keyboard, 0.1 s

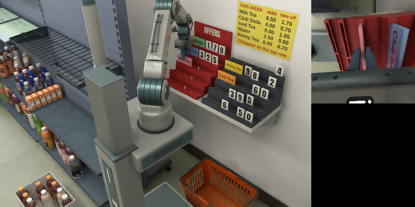R 108 871 1655, 1 100 -1, 74 0 67, 11. Base. Camera 1016, -4 58 81, 100 7 0

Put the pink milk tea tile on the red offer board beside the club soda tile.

> z14
